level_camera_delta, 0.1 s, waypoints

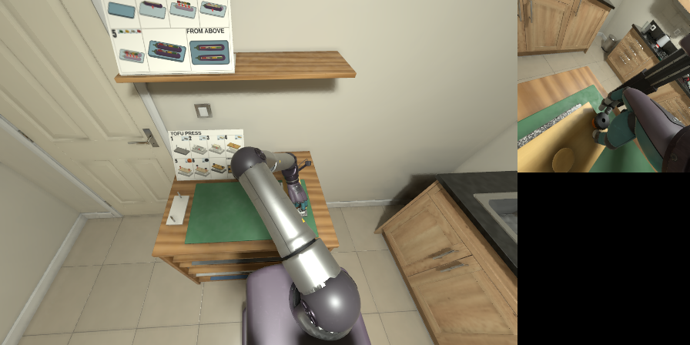R 192 817 473, -1 100 1, 46 1 -89, 40, tips 15 19 124, 24 74 126, 7 74 125, -10 40 63, -22 39 56. Base. Camera 933, 0 77 63, 100 0 0

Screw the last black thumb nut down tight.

R499499499499409499501t500500500i500500500m500500500r500500503l501500503 B500500500
